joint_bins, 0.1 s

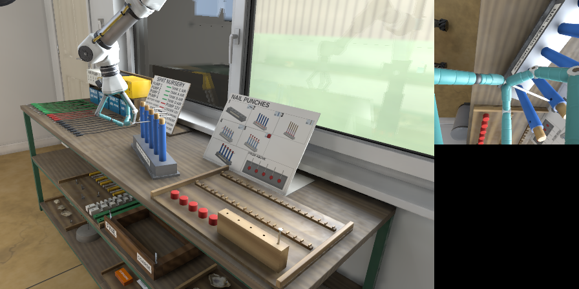R joints 20 104 -59 126 67 -60 141, 289 -580 157, -5 -19 -98, -24 -95 20, 4, tips 0 -11 167, 6 3 167, -6 3 167. Torso joints 489. Base. Camera -739 -121 509, 71 -62 -34, -64 -76 4

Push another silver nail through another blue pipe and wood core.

128 129 127 127 129 132 127 0 128 128 128 128 128 128 128 128 128 128 128 128 128
